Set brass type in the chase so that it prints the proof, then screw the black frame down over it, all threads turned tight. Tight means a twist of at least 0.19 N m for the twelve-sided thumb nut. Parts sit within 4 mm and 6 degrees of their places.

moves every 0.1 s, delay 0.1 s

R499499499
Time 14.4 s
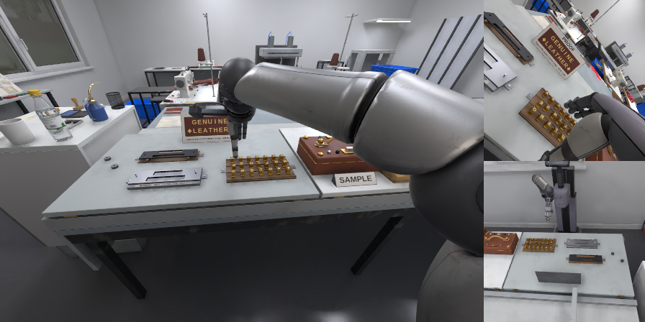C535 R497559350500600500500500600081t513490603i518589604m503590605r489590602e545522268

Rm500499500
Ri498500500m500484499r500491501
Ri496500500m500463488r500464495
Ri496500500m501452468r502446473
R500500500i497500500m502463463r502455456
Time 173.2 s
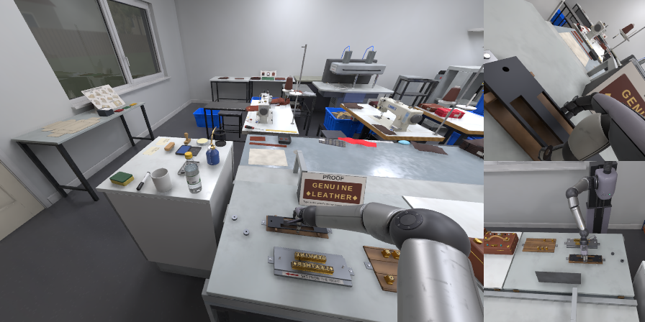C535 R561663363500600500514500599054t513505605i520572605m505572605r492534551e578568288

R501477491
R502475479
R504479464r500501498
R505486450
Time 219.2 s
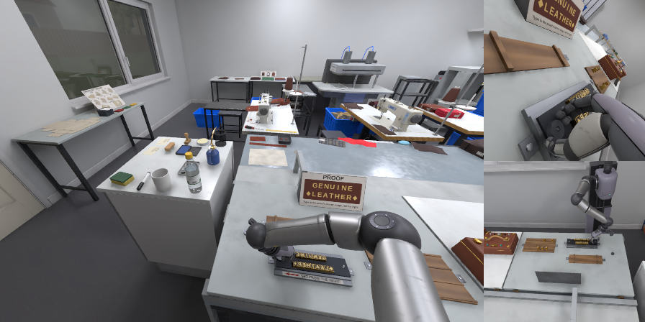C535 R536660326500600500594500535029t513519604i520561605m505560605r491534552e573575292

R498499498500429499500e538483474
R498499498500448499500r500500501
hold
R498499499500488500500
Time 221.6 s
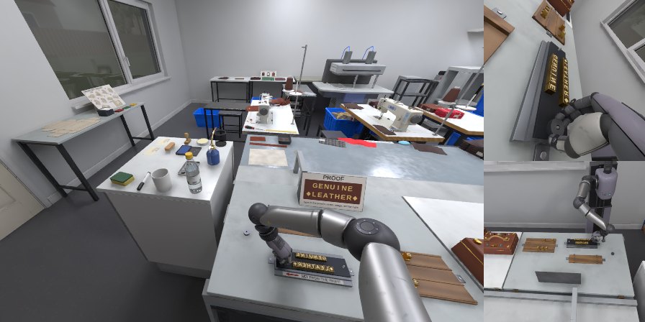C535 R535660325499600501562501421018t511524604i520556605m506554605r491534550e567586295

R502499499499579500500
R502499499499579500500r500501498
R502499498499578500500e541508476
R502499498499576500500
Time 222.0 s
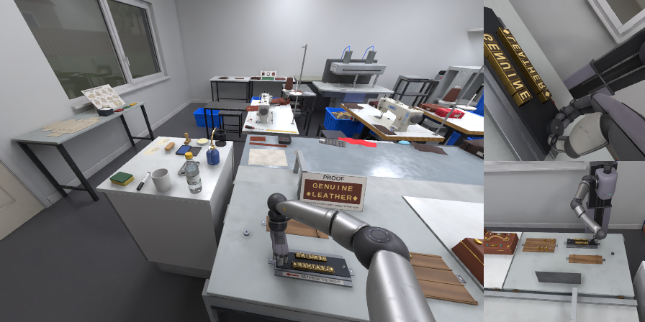C535 R535660325500600501490501400018t512524604i519555605m506554605r491535548e572589292

R502499497499573500500
R501499497500571500500
R501499497500568500500
R501499497500565501500t507514496m499496499r500501500
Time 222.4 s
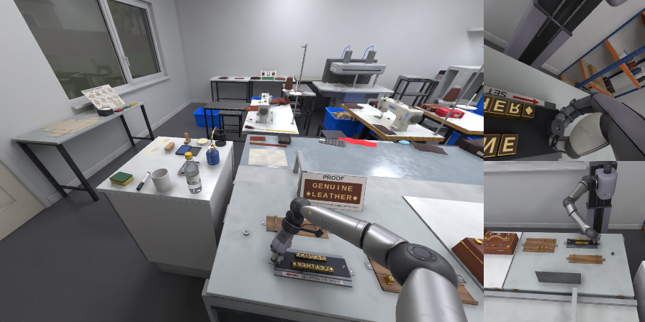C535 R535660326501600501415501447018t510524604i519555605m506554605r491536547e589589280

R500499497500562501500
R500499497500556501500
R499499497500540502500
Rt509513496
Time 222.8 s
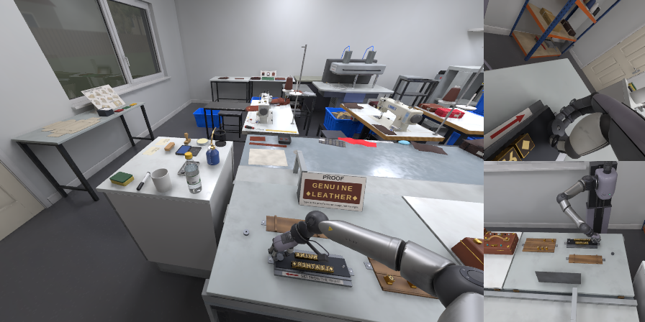C535 R536660326501600500401501510018t509525604i520555605m505555605r491536547e598586270

hold
Rt511513496m500494498
hold
hold
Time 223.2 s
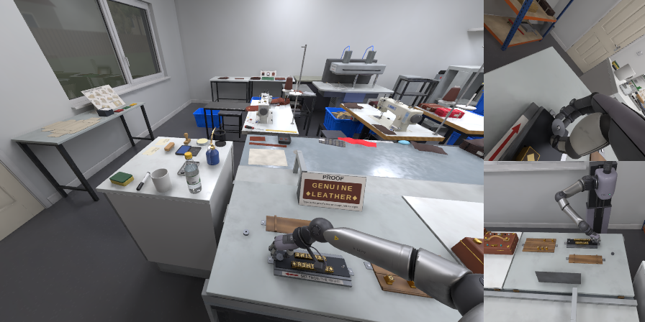C535 R535660326499600500403499523018t509525604i520555605m505555605r491536547e598585269

R499499499
hold
hold
hold
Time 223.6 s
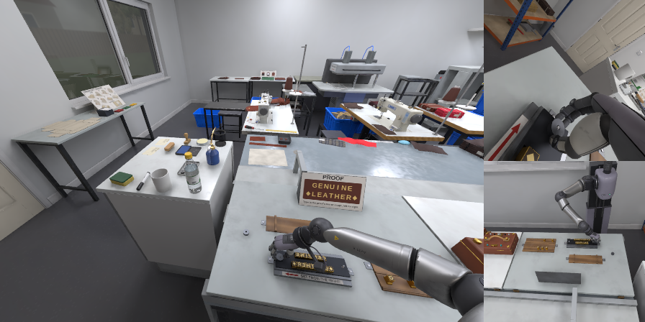C535 R535660326499600500403499523018t509525604i520555605m505555605r491536547e598586269

R499499497t507508498i499496499m500496498
R499499497500500499500t501501500i500499500m500499500
Rt500499500i500501500m500501500
R499499497500497499500t500498500i500503500m500503500
R499500498501481499500t501497500i500504500m500504500
R499500499501461500500t502495500i500505500m500506500r500499501
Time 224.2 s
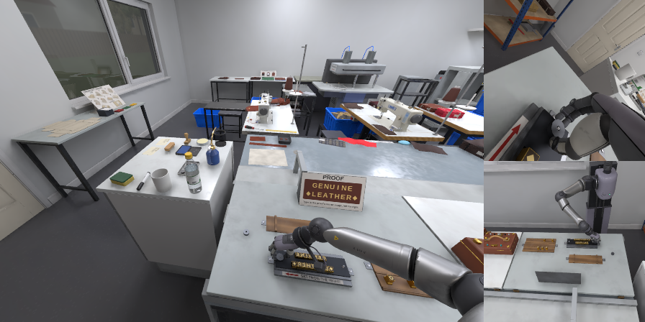C535 R536660326500600499402500521022t508522604i520557605m505557605r491536547e598586270

R499500500500443500500t503495500i500503500m500504500r500499504
R499499500500432500500t503496500
R498499500500426501500t503497501r500499505
R498499500500424501500r500499504
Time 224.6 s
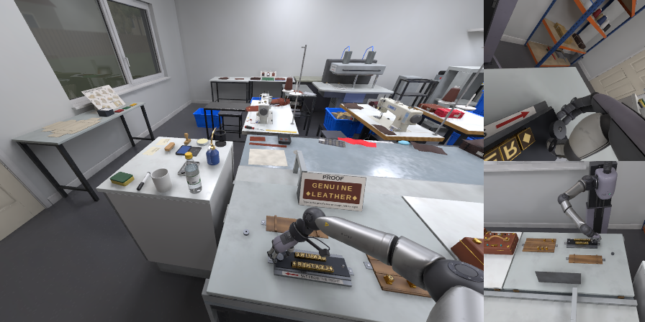C535 R536660326501600500408501461031t511518604i520561605m505562605r491535550e589588281

R498499499499423500500r500499504
R499499499499423500500r500499503
R499499500499423499500t499500500
R499499500500423499500e464497519
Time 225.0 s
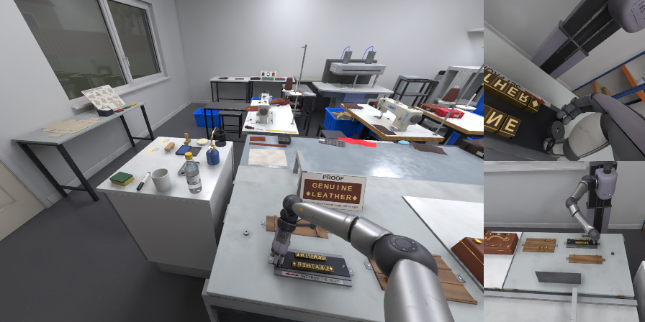C535 R535660325500600500469500405032t514517605i520561605m505562605r491534555e574588292

R499499500500422499500
R499499500500426499500
R499499500500446499500
hold
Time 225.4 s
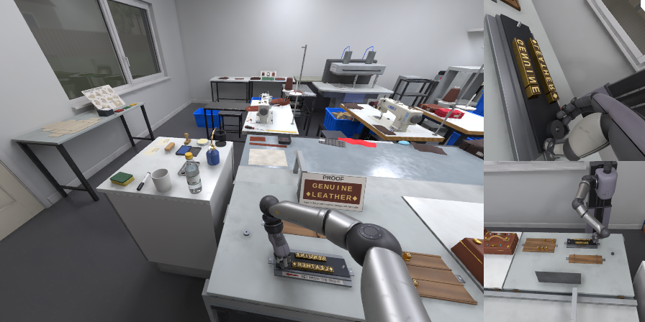C535 R535661325500600500542501409032t513517605i520561605m505562605r491534555e567587295

hold
hold
R499499499500499500500
hold
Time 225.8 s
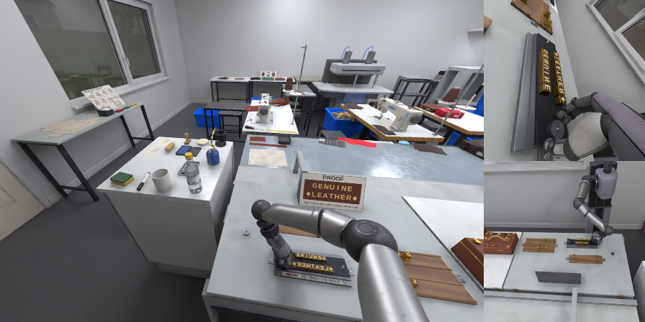C535 R535661326500600500564500423032t513517605i520561605m505562605r491534555e565586296

hold
hold
R500500499t500509500i500493501m500491500
R500500499500501500500t500504499i500499500m500498499
Rt501514497i499494499m500493498r500500499
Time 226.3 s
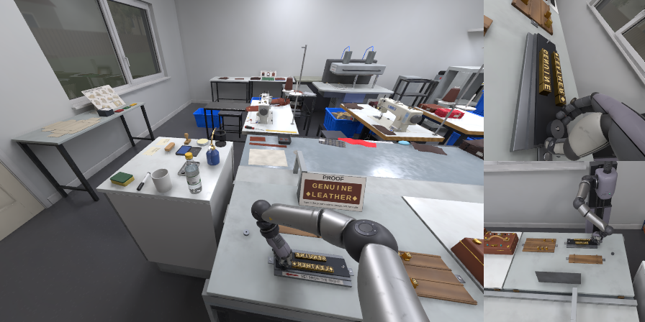C535 R535661326500600500564500423026t513520605i520558606m505558606r491534555e566586296

Rt500501500i500494500m500495500r500500501
R500499499t500499500i500496500m500496501
R501499498500501500500t500501500i500501500m500501501r500500501
R500499499500507500500t501515496i499497498m500497498r500500498
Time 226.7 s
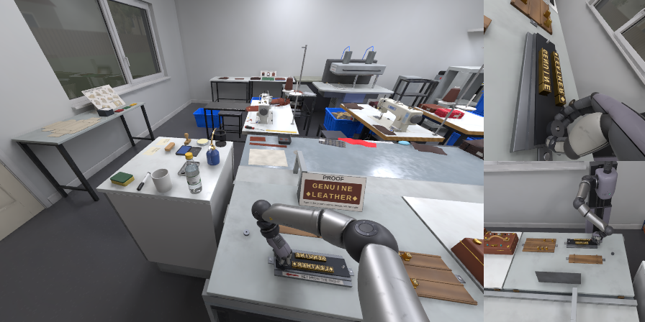C535 R536661326500600500564500423022t512520605i520555605m505554606r491534556e566586296

R499499499500517500500t503526491i499491496m500491495
R500499499500525500500t503529489i499489496m499489495r500500497
R500499498500530500500t504529488i499488496m499488495r500500498
R500499498500531500500r500500498
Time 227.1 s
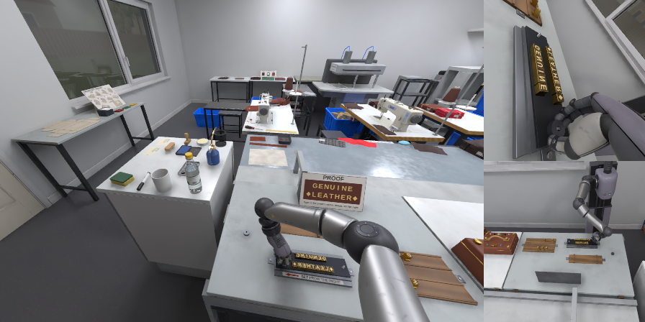C535 R536661326500600500545500411017t510523604i520553604m505554604r491534553e567587295

R499499498500530500500t506528488m500488494r500500498
R499499498500529500500t508528488r500500498
R499499498500528500500i498491497r500500498
R499499498500528500500
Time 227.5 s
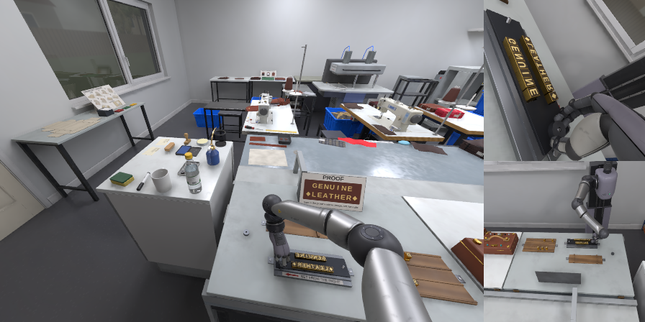C535 R536661326500600500515500401016t507524603i521551604m506555604r491534551e569588294

R498499498500527500500t512527489m499486494r500501498
R498499498500527500500
R498499498500527500500
R498499498500525500500t513528488r500501498
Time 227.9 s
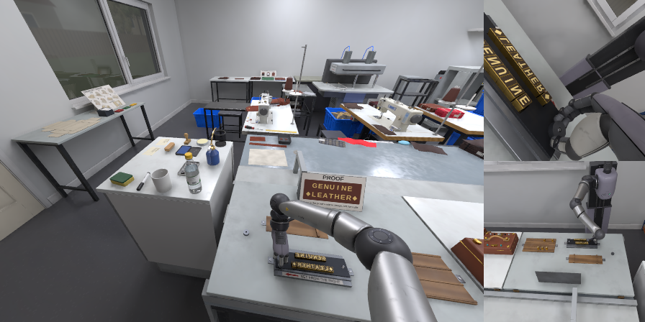C535 R536661326500600500486500401016t507524604i521551604m507555605r491535549e572589292

R498499498500519500500
R498499498500514500500
R498499499500511500500t514528488m498485493r500501499
R498499499500510500500
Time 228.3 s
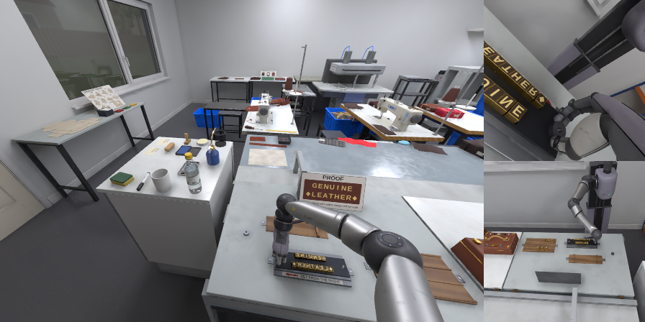C535 R536661325500600500468500405016t507524603i521551604m507555605r491536547e575589291

R498499499500510500500
R498499498500510500500t516528487i497491496
R498499498500510500500
R498499499500510500500
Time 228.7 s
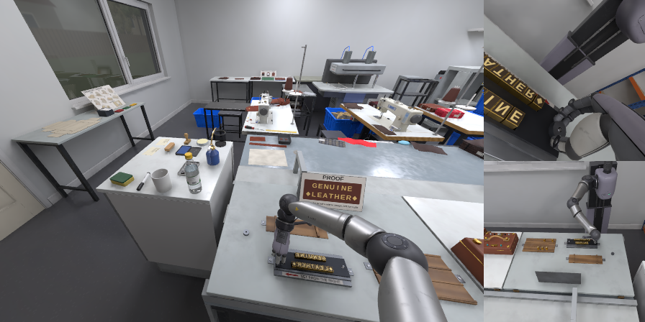C535 R536661325500600500459500409016t509524604i521551604m506555604r491536547e577589290

R498499498500510500500
R498499498500510500500
R499499499500498500500
Rt516528487m498484493
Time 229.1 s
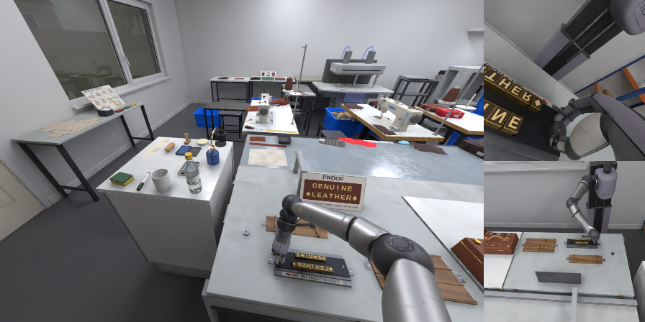C535 R536661326500600500452500412016t509525604i521551604m506556605r491536547e578589289

hold
hold
hold
Rt507516495i498494498m500492497
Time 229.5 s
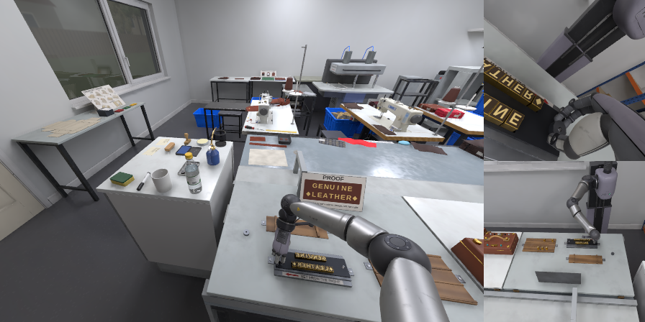C535 R536661325500600500456500410008t524531602i520550603m504554604r491536547e577589289

R498499500501500500500t491494502i501501500m501500500
Rt489480507i501504501m501504501
R499498503t489479506i501506501m500506501
R498494504t490479506i501506501m500506501
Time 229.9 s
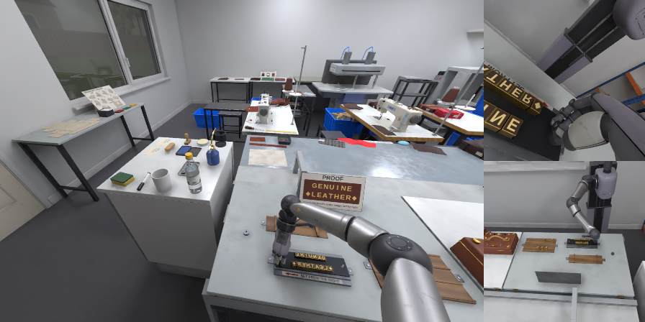C535 R536661325500600500457500410002t523539598i520552604m504556605r491536547e578589290

R498488505t490473505i501509501m500508500r500499502
R497481503t488472503i500509501m501507500r500499504
R498472501t492481501i499508501r500499504
R499463499t498495501r500499505
